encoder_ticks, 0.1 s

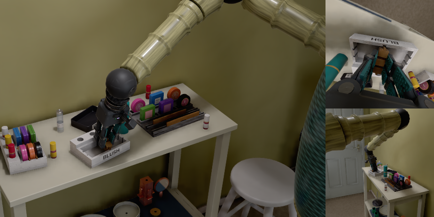R joints 107 10 61 97 85 65 -71, 757 124 59, 30 -7 -95, 36 93 5, 21. Torso joints 607. Base. Camera -5 1143 953, 41 -75 -52, -85 -52 6
3260,2162,2746,3149,3017,2791,1244,21,607,0,0,2048

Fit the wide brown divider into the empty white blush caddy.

3247,2174,2771,3118,3090,2801,1149,13,607,0,0,2048
